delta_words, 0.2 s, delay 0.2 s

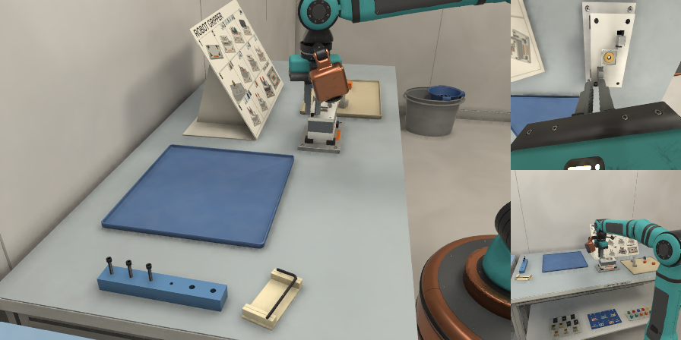R 125 402 1014, 0 100 0, 100 0 1, 12. Camera 495, -1 48 87, 100 2 0

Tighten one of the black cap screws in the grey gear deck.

R down 4 away 1 tipaway 0 close 12
